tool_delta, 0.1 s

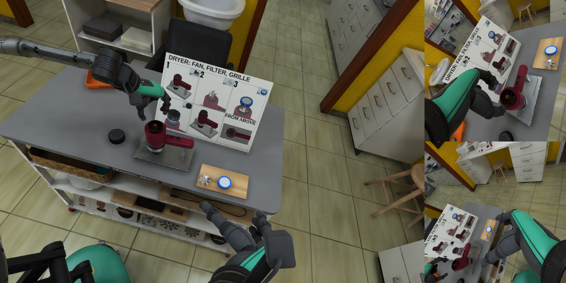R 103 381 139, -23 50 83, 92 39 2, 96, tips 15 -12 123, 21 106 124, 4 106 125, -13 107 122, -28 104 102. L -98 542 506, -1 100 1, -80 0 -60, 55, tips 15 -12 124, 24 -82 126, 6 -82 125, -10 -40 66, -21 -39 59. Base. Camera 760, 13 79 60, 99 -16 0

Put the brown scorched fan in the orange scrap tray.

R500499500 L504501508499500501501t500500500i500500500l500500500 B500500500
